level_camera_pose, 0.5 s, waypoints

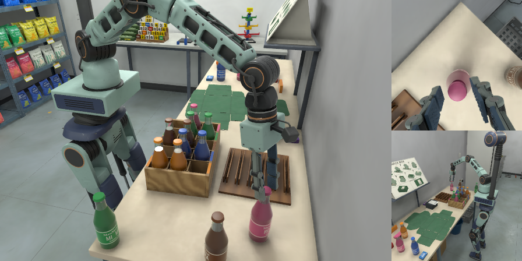R 173 470 513, 14 98 -14, -70 0 -71, 45. Base. Camera 655, 0 52 86, 100 0 0
R543618378514598486430500429045 B500500500

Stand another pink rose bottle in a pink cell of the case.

R543620378514598486430500429014 B499500500
